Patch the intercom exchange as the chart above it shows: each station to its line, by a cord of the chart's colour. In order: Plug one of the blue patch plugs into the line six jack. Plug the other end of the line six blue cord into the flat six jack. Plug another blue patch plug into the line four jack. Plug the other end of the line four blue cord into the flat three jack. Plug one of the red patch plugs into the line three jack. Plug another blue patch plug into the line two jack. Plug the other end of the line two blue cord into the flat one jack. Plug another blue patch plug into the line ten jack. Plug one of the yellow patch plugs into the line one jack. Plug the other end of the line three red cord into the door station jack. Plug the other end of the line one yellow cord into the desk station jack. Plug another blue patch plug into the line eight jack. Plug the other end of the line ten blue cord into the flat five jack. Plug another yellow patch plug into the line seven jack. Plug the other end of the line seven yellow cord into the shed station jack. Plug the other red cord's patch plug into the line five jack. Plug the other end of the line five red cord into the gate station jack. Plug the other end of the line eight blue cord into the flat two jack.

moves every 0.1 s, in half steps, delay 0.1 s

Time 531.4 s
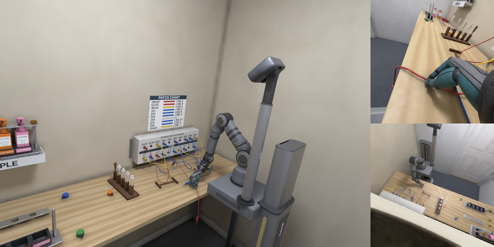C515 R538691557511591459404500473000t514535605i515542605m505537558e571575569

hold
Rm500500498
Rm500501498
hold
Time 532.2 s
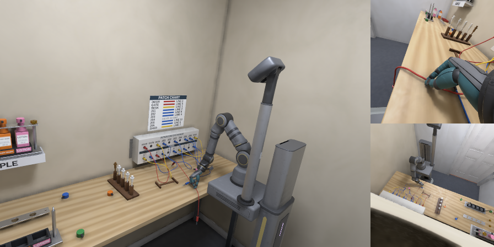C515 R538691557511591459404500473000t514535605i515542605m505538553e571575569

R500478503
R499468504499500501500t500513495i501489495m500500499
R496454507496504504500t500509497i501493497
R496442513492510509500
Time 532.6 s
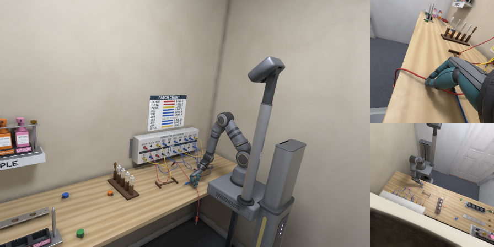C515 R538689557511591459404500473000t513535605i514542605m505538553e572573567

R492428520486514512500m500500501
R491416527480518514500t500508497
R486410534475518515500
R485408538471516516500
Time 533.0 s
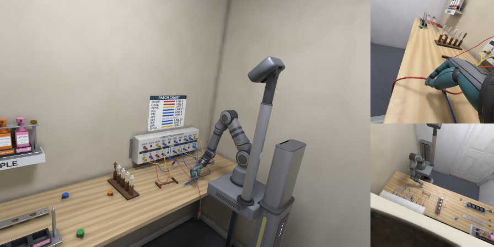C515 R537679559504589454402493479000t513535605i514543605m505538553e577568565

R481410543469512515500t500509497i501491497
R481412546466508515500t500511496i501490496
R478412546466504512500t501513495i502488495
R478412546466498509500t501515494i503487494m500500499
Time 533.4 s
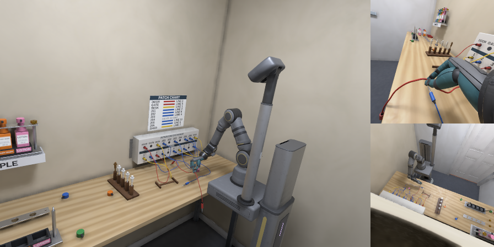C515 R534665565493580441402483488000t513534605i514542605m505538553e582566564

R478412543469492506500t501516494i503485494
R480410541472488503500t501517493i503484493
R478408540476486499500
R477406536479482496500t501519492i503484492
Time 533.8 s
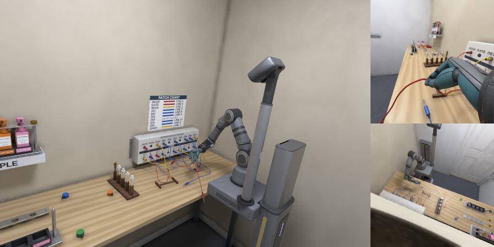C515 R530651571492569428403477489000t513534605i514542605m505538553e583566566

R476406530486482492500
R479404524490480490500
R481402520497482489500t501518493
R482400516503484486500
